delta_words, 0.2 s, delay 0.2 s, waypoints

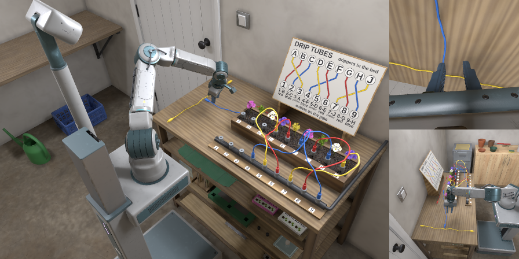R 10 1057 1379, -14 94 30, -55 18 -82, 30. Base. Camera 1149, -6 68 73, 100 9 0

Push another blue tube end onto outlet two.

R left 16 down 16 away 52 tipnear 3 cw 9 tipleft 8 B500500500
